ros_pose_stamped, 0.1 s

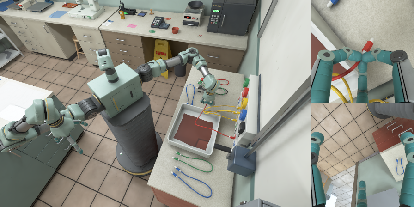R 218 -344 441, 0 0 -100, 57 82 0, 142, tips 0 -82 147, 71 41 147, -71 41 147. L 390 515 99, -6 13 -99, -43 89 15, 1, tips 0 8 132, 8 -4 133, -8 -4 133. Base. Camera 768 -232 1132, -50 35 -79, 65 76 -8
right_pose: {position: {x: 0.2181, y: -0.3440, z: 0.4406}, orientation: {x: 0.300, y: 0.954, z: 0.001, w: 0.000}}
right_gripper: {position: 0.1421}
right_thumb: {thumb_x: 0.0000, thumb_y: -0.0818, thumb_z: 0.1467}
right_index: {index_x: 0.0707, index_y: 0.0408, index_z: 0.1467}
right_middle: {middle_x: -0.0707, middle_y: 0.0408, middle_z: 0.1467}
left_pose: {position: {x: 0.3895, y: 0.5149, z: 0.0989}, orientation: {x: 0.224, y: -0.972, z: -0.071, w: 0.016}}
left_gripper: {position: 0.0012}
left_thumb: {thumb_x: 0.0000, thumb_y: 0.0078, thumb_z: 0.1320}
left_index: {index_x: 0.0083, index_y: -0.0039, index_z: 0.1328}
left_middle: {middle_x: -0.0080, middle_y: -0.0036, middle_z: 0.1334}
base: {forward: 0.0000, left: 0.0000, turn_left: 0.000}

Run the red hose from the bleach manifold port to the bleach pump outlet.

right_pose: {position: {x: 0.2180, y: -0.3440, z: 0.4406}, orientation: {x: 0.300, y: 0.954, z: 0.001, w: 0.000}}
left_pose: {position: {x: 0.3853, y: 0.5133, z: 0.1025}, orientation: {x: 0.220, y: -0.973, z: -0.071, w: 0.016}}
left_gripper: {position: 0.0000}
left_thumb: {thumb_x: 0.0000, thumb_y: 0.0012, thumb_z: 0.1272}
left_index: {index_x: -0.0032, index_y: 0.0017, index_z: 0.1242}
left_middle: {middle_x: 0.0040, middle_y: 0.0022, middle_z: 0.1235}
base: {forward: 0.0001, left: 0.0000, turn_left: 0.000}
